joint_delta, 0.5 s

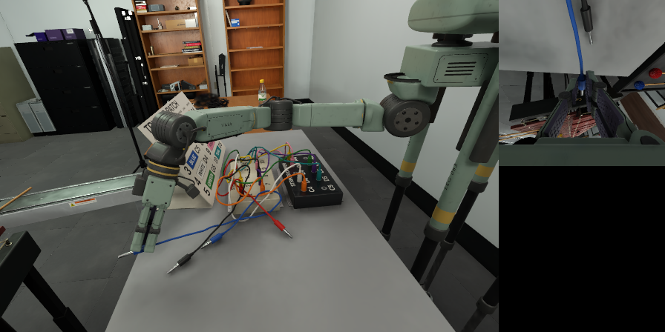R joints 0 89 -78 67 -97 69 -147, 820 458 78, 24 47 -85, -58 77 27, 13. Torso joints 600. Base. Camera 502 750 447, 22 -84 -49, -97 -22 -6

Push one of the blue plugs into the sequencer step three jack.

R502510505505506509504487 B500500500
